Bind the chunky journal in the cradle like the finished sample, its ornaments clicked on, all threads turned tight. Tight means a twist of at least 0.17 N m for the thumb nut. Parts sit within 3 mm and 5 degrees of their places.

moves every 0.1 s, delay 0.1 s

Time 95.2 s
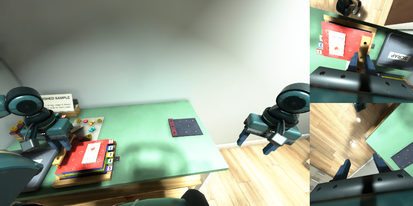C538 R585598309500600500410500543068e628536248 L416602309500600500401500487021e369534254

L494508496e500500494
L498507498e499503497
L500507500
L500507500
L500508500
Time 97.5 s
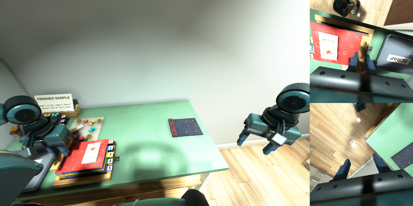C538 R585598309500600500410500543068e627536248 L414607308500600500401500487021e369533251

L500503500
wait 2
L500500500
L499498500
hold
L499500500
L499502500
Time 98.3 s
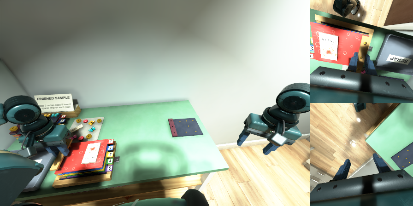C538 R585598309500600500410500543068e627536248 L414607308500600500401500488021e369533251

L499504500
L499504499
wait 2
L499500500
L500497500
L500498500
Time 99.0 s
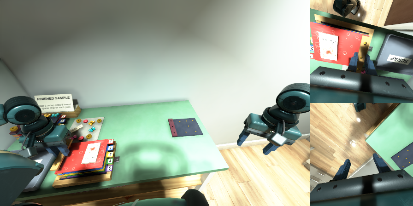C538 R585598309500600500410500543068e627536248 L414607308500600500401500488021e369533251

L500500500
L500503500
L500504500
L499503500
hold
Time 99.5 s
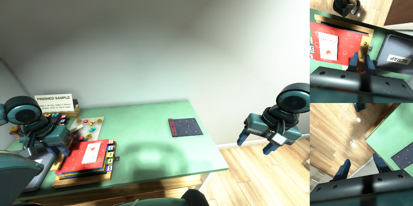C538 R585598309500600500410500543068e627536248 L414607308500600500401500488021e369533252

hold
L500500500
L500497499
L500498499
L500500499
L500503500
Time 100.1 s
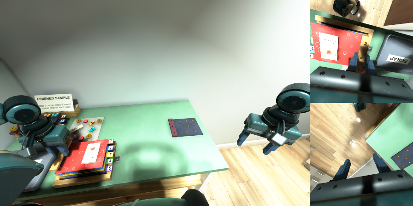C538 R585598309500600500410500543068e627536248 L414607308500600500401500488021e369532251

L500504500
L499503500
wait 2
L499500501
L499497501
L499498501
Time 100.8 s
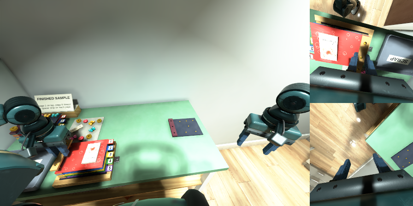C538 R585598309500600500410500543068e627536248 L414607308500600500401500488021e369532251

L499500501
L499503500
L499505500
hold
hold
hold
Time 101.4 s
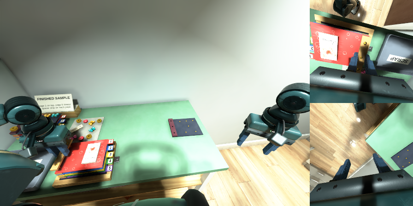C538 R585598309500600500410500543068e627536248 L414607308500600500401500488021e369532251

L500500500
L500497499
L500498499
L500500500
L500503500
L500504500
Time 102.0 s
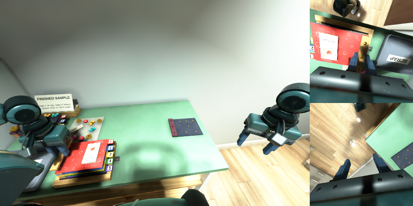C538 R585598309500600500410500543068e627536248 L414607308500600500401500487021e369532251

L500503500
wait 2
L500500500
L499497500
hold
L499500500
